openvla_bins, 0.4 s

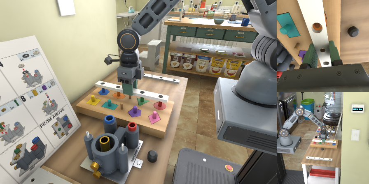R -31 -12 569, -2 84 54, 36 -50 79, 30. Base. Camera 380, 2 -84 -54

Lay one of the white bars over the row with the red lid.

129 134 131 128 128 128 0 128 128 128
